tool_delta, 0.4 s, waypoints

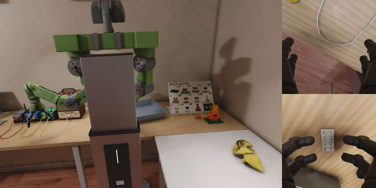R -337 622 1272, 0 100 0, -75 0 67, 46, tips 18 -31 130, 18 31 131, -18 31 130, -18 -31 131. L -752 538 1011, 0 100 0, 82 0 58, 126, tips 18 74 147, 18 -74 147, -18 -74 147, -18 74 147. Base. Camera 673, -1 33 94, 100 4 0

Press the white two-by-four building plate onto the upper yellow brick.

R488497539500500500501t500500500i500500499m500500500r500499500 L500500500 B500500500
